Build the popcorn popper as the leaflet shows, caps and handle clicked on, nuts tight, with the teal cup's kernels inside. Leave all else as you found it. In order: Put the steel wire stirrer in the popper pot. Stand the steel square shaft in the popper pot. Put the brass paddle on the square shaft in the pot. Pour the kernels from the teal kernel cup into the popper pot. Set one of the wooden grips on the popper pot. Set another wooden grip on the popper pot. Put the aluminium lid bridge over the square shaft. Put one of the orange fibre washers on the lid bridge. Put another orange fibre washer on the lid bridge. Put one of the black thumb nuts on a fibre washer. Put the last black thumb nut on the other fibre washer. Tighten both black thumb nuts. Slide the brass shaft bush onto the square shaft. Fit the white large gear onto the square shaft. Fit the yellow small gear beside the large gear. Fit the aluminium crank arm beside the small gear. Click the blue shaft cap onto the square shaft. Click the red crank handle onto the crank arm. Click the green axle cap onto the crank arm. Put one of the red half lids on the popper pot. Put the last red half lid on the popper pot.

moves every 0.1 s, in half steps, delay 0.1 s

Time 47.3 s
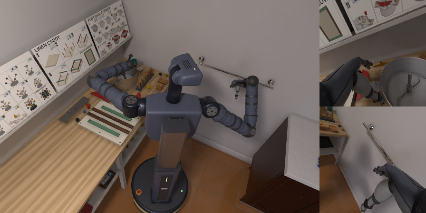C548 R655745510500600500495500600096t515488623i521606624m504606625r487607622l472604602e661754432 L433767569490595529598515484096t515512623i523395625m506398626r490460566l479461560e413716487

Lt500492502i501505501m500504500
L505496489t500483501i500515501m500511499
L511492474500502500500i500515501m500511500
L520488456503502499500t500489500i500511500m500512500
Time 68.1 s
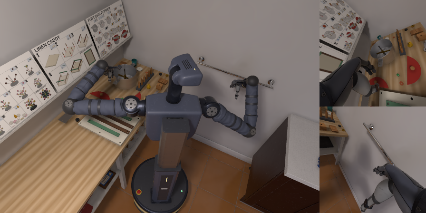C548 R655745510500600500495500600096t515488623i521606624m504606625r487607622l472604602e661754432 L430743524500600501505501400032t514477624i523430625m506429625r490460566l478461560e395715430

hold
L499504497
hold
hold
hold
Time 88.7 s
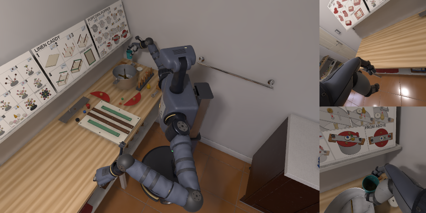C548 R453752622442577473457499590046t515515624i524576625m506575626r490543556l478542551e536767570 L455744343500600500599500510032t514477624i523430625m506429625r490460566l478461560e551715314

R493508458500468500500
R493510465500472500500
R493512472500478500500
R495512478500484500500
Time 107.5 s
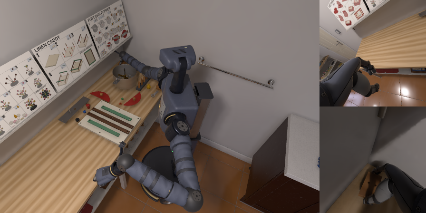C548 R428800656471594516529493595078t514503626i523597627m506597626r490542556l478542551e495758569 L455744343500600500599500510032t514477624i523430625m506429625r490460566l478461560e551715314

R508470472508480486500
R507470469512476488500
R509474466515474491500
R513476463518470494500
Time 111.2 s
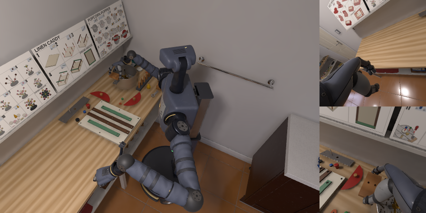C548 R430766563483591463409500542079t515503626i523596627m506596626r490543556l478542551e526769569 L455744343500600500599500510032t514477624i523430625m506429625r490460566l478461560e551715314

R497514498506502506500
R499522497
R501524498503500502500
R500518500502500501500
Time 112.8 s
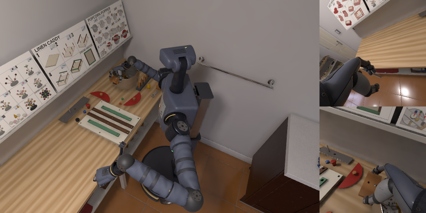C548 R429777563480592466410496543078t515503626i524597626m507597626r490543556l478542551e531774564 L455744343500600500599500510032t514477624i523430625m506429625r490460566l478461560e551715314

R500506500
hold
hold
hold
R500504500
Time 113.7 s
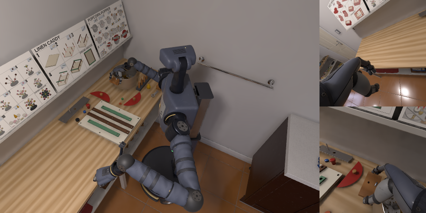C548 R429780563480592466410496543079t515503626i524597626m507597626r490543556l478542551e532775563 L455744343500600500599500510032t514477624i523430625m506429625r490460566l478461560e551715314

Rt500499500i500501500m500501500
Rt500498500i500502500m500502500
Rt500498501i500503500m500503500
Rt500498500i500503499m500503500
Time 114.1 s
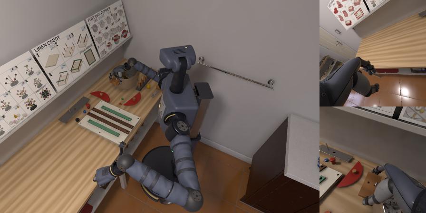C548 R429781563480592466410496543085t515500626i524600626m506599626r490543556l478542551e532775563 L455744343500600500599500510032t514477624i523430625m506429625r490460566l478461560e551715314

Rt500497500i500501500m500504500r500500501l500500501
Rt500494499i500501500r500500503
Rt500494499i500503499r500499503l501498505
Rt500495499r500498506l500499503
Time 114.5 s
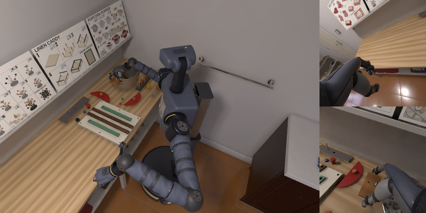C548 R429781563480592466410496543092t515495625i524600626m507603626r490542558l478541552e532775563 L455744343500600500599500510032t514477624i523430625m506429625r490460566l478461560e551715314

Ri500503499r500498505l501497504
Rr500500504l501498503
Rt501499500r500500502
R500498500r500500502
R502486501t500499500l500501501
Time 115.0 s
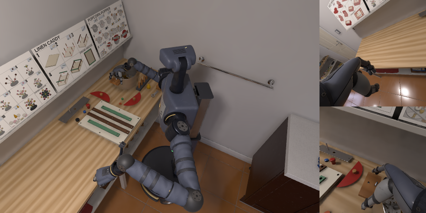C548 R429781563480592466410496543096t515491624i524601626m507603626r490540564l479538558e532775563 L455744343500600500599500510032t514477624i523430625m506429625r490460566l478461560e551715314

R506470501
R521458508503500499500r500500501l500501501
R537452516504500498500t500501500
R553460521505500496500
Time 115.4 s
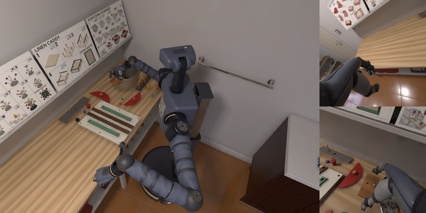C548 R432774564480592468410495543096t515491624i524601626m507603626r490540566l479539559e533773565 L455744343500600500599500510032t514477624i523430625m506429625r490460566l478461560e551715314

R565474524507500497500
R580488530508500495500
R591498535509500494500
R597504537510500492500
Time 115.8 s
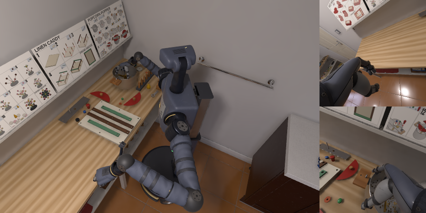C548 R448769570482594472410496543096t515491624i524601626m507603626r490540566l479539559e543773563 L455744343500600500599500510032t514477624i523430625m506429625r490460566l478461560e551715314

R599506538510500492500
R598506539509500494500
R598506539509500494500
R598506539510500492500
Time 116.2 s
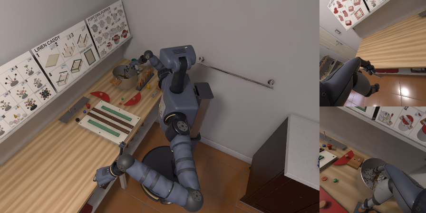C548 R469770578486597479410497543096t515491624i524601626m507603626r490540566l479539559e558774556 L455744343500600500599500510032t514477624i523430625m506429625r490460566l478461560e551715314

R599508538510500492500
R599512538510500495500
R596518538510502495500
R596522538510502492500
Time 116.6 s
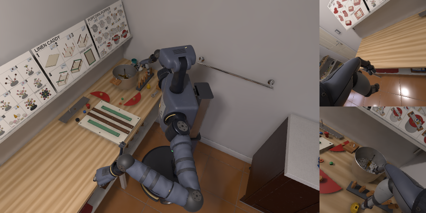C548 R487772586490598485410497543096t515491624i524601626m507603626r490540566l479539559e567773550 L455744343500600500599500510032t514477624i523430625m506429625r490460566l478461560e551715314

R596524538510500492500
R596524538509500494500
R595526537509500494500
R589534534509500494500
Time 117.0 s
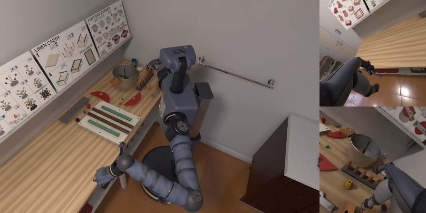C548 R508777594495600493410498543096t515491624i524601626m507603626r490540566l479539559e577772540 L455744343500600500599500510032t514477624i523430625m506429625r490460566l478461560e551715314

R580542530509500494500
R564550525508502495500
R548554520505502496500
R530552512504500498500
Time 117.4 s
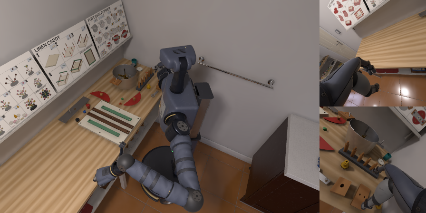C548 R527787601499600499410499544096t515491624i524602626m507603626r490540566l479539559e583772530 L455744343500600500599500510032t514477624i523430625m506429625r490460566l478461560e551715314

R517544506
R508532502
R503522502
hold
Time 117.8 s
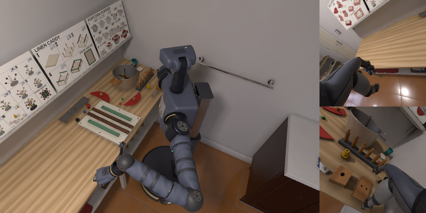C548 R531795603500600500410500544096t515491624i524602626m507603626r490540566l479539559e583773527 L455744343500600500599500510032t514477624i523430625m506429625r490460566l478461560e551715314

R500504500
hold
hold
R498516499e491510495
R498532499e487516490
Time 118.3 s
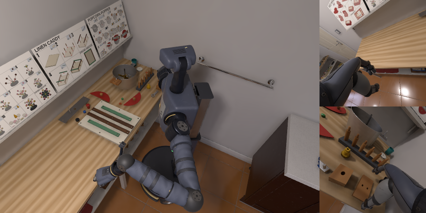C548 R531797603500600500410500544096t515491624i524602626m507603626r490540566l479539559e582774526 L455744343500600500599500510032t514477624i523430625m506429625r490460566l478461560e551715314

R498544499
R501546498t500502501i500499500m500497500
R501538498t500507502i500501500m500498500
R500526500t500502500i500501499
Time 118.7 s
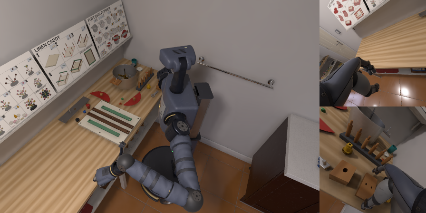C548 R531806602500600500410500544093t515492624i523599626m507601626r490540566l479539559e580777523 L455744343500600500599500510032t514477624i523430625m506429625r490460566l478461560e551715314

Rt500505501m500499500
R500504500t500512502i500497501m500494501r500500497l500500498
Rt500497500i500503499m500499500r499500500l500500501
Ri500506498m500496499r500500501l500500501
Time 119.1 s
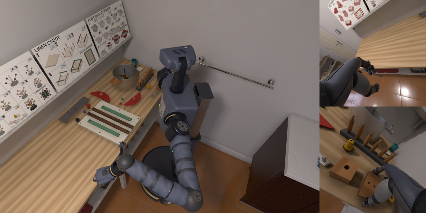C548 R531808603500600500410500544083t515500626i523598627m506598626r490540565l479539558e579778523 L455744343500600500599500510032t514477624i523430625m506429625r490460566l478461560e551715314

Rm500497499
Rt500496499m500496500
Rm500495500
Rm500495500
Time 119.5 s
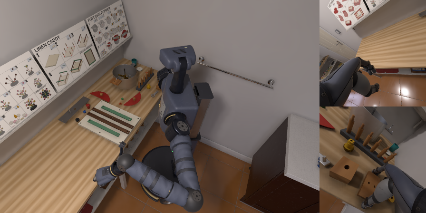C548 R531808603500600500410500544089t515493625i523599626m506595625r490540566l478539560e579778523 L455744343500600500599500510032t514477624i523430625m506429625r490460566l478461560e551715314

Rm500495500
Rm500495500
Rm500495500
Rt500507502i500502500m500498500
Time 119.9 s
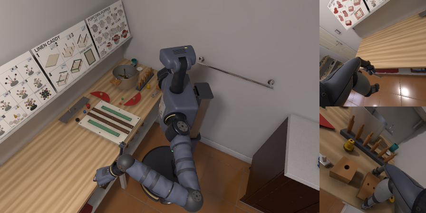C548 R531808603500600500410500544088t515491624i523599626m506589625r490540566l478539560e579778523 L455744343500600500599500510032t514477624i523430625m506429625r490460566l478461560e551715314

Rt500520503i500496501m500494499r500500497l501500498
Rt501531503i500489502m500488498
Rt500529502i500489502m500484497r500500497l501500497
Ri500492501m500479497r500500497
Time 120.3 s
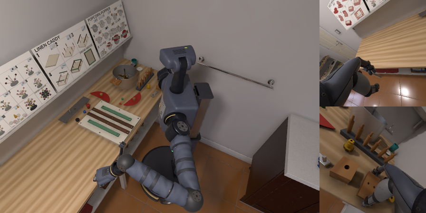C548 R531808603500600500410500544079t516499626i523594627m506592625r490540563l479539557e579777523 L455744343500600500599500510032t514477624i523430625m506429625r490460566l478461560e551715314

Rm500478497r500500497l501500497
Rr500500497
Rr500500497l500500498
Rm499479497l500500498
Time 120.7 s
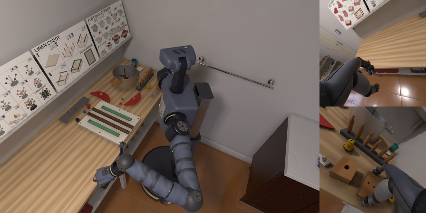C548 R531808603500600500410500544079t516498626i523593627m507592625r490540560l479539554e579777523 L455744343500600500599500510032t514477624i523430625m506429625r490460566l478461560e551715314

R500492500r500501497l500500498
R500478500
R496460502
R491444504t498525501r499501499l500501499
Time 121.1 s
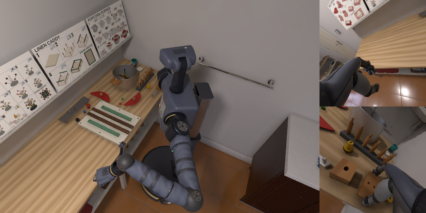C548 R531805603500600500410500544079t516498626i523593627m506592625r491541557l479539552e580777523 L455744343500600500599500510032t514477624i523430625m506429625r490460566l478461560e551715314

R480428506
R469416509e501480552
R454414514m500479497r500501499l500501499e492480566
R440420522e483478577
